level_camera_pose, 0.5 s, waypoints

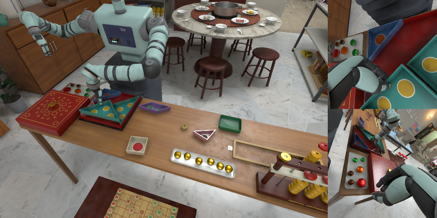R -703 506 1006, 0 100 1, 54 1 -84, 12, tips 13 27 104, 18 52 105, 3 52 105. L -356 661 728, 13 89 -44, 44 -45 -78, 1, tips 13 -32 104, 17 -45 106, 4 -46 106. Base. Camera 727, -1 70 72, 100 1 0
R324626501500600501554501416012t500500500i500500500m500500500 L411665432513589456544455422001t500500500i500500500m500500500 B500500500

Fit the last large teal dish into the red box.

Rm500499500 L411668432513589456543454422000t501487495i500508497m500504498
